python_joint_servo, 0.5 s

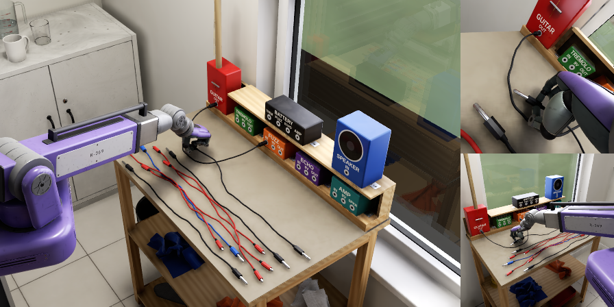R joints -35 76 61 -1 -39 5, 561 382 853, -2 3 -100, 85 53 0, 0, tips 17 35 106, 20 56 103, 7 33 72, -8 29 66, -17 31 58. Torso joints 683. Base. Camera 227 -1182 2053, 22 76 -61, 96 -28 0
arm.servo_j([-0.617, 1.331, 0.061, -0.014, -0.686, 0.080])
arm.gripper.move(0.000)
arm.move_thumb(0.017, 0.035, 0.106)
arm.move_index(0.020, 0.056, 0.103)
arm.move_middle(0.007, 0.033, 0.072)
arm.move_ring(-0.008, 0.029, 0.066)
arm.move_little(-0.017, 0.031, 0.058)
torso.move(0.683)
base.move(0.000, 0.000, 0.000)

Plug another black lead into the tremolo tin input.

arm.servo_j([-0.653, 1.383, 0.072, -0.246, -0.829, 0.539])
arm.move_thumb(0.021, 0.059, 0.086)
arm.move_index(0.025, 0.034, 0.083)
arm.move_middle(0.006, 0.033, 0.071)
arm.move_ring(-0.008, 0.029, 0.064)
arm.move_little(-0.016, 0.031, 0.058)
